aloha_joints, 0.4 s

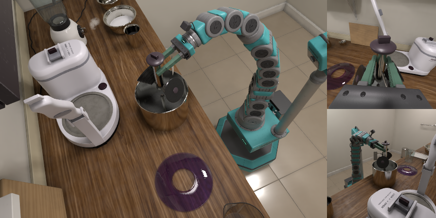R joints 33 1 -3 10 45 25 156, 571 -33 1198, 94 16 -28, 17 -99 0, 29. Torso joints 202. Camera 692 487 1798, -11 -51 -85, -92 39 -11
[0.583, 0.010, -0.048, 0.167, 0.787, 0.428, 2.726, 0.37, 0.202]

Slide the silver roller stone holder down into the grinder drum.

[0.571, 0.000, -0.047, 0.187, 0.791, 0.414, 2.693, 0.00, 0.203]
